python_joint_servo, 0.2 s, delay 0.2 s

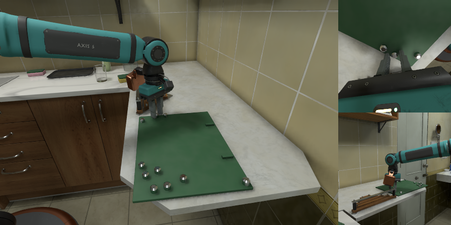R joints 4 3 99 0 78 -112, 686 -41 936, 0 0 -100, -95 -31 0, 26. Camera 424 -580 1270, 44 75 -49, 85 -52 -3
arm.servo_j([0.065, 0.055, 1.724, 0.000, 1.359, -1.950])
arm.gripper.move(0.026)

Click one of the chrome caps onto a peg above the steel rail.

arm.servo_j([0.065, 0.055, 1.728, 0.001, 1.354, -1.950])
